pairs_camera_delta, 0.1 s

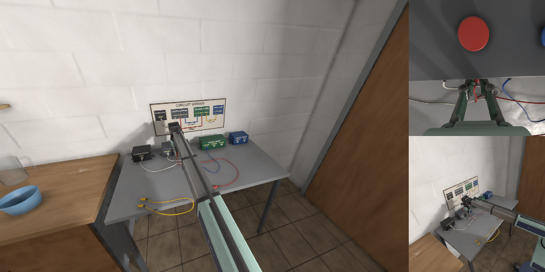R -214 135 1066, 0 87 50, 96 -14 25, 13. Base. Camera 1520, 0 -87 -49

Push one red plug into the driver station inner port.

position x=-3 y=-4 z=+7 rotation rx=+0.4 ry=+0.0 rz=+0.1 grip=-13 | base forward=+0 left=+0 turn_left=+0.0
